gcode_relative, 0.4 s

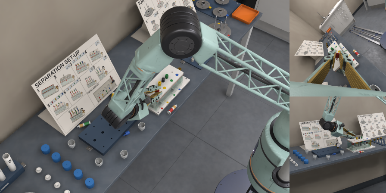R 630 154 164, 4 -88 -46, -57 36 -74, 14. Camera 30 1064 1492, 37 -50 -78, -80 -60 1

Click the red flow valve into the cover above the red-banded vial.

G91 G1 X11.5 Y-7.1 Z-1.6 A-9.1 B20.3 C16.5 S0.0
